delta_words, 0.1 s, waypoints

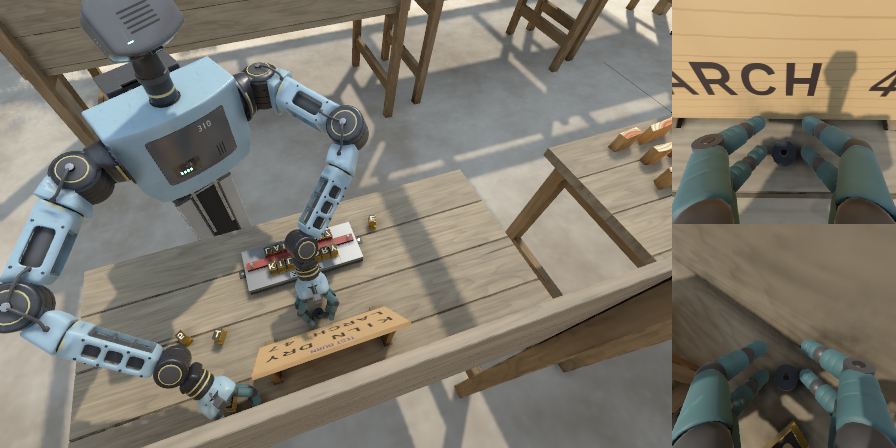R -210 895 45, 67 62 -41, -52 0 -85, 34, tips 19 -25 131, 19 26 131, -19 26 132, -19 -25 132. L -57 897 290, 17 84 -51, -95 0 -32, 37, tips 19 26 131, 19 -27 131, -19 -27 131, -19 27 131. Base. Camera 1791, -1 84 55, 100 1 0

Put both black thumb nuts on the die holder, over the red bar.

R right 2 down 8 near 4 tipaway 0 close 15t500506500i500492499m500492499r500508499 L left 2 down 10 tipaway 0 close 20t500490500i500510500m500510500r500490500 B500499500
